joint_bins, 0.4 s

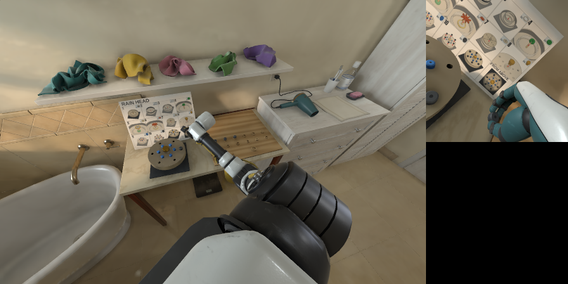R joints 15 27 91 13 -71 23, 513 -431 946, 0 0 -100, 92 -38 0, 13, tips 15 33 124, 24 60 125, 6 61 125, -10 43 56, -22 41 51. Torso joints 458. Base. Head -47 48. Camera 45 -63 1558, 46 -49 -74, -73 -68 0

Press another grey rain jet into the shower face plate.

168 85 94 97 126 102 0 128 128 128 128 128 128 128 128 128 128 128 128 128 128 128 128 128 128 128 128 128
